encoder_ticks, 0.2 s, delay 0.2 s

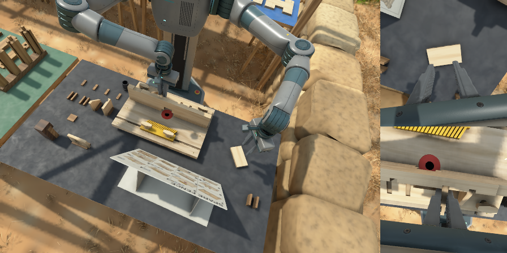R joints 101 14 -101 106 -82 80 -79, 520 22 932, 0 0 -100, -17 -99 0, 11. L joints 99 49 -103 70 -82 86 -47, 705 454 930, -1 0 -100, -93 -38 1, 40. Torso joints 659. Base. Camera 1116 159 1748, -49 3 -87, -18 98 13
3197,2207,904,3259,1114,2953,1145,11,3169,2602,876,2846,1110,3024,1511,40,659,0,0,2048

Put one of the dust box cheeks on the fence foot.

3190,2206,899,3259,1105,2948,1147,0,3169,2602,876,2845,1110,3025,1511,40,659,0,0,2048
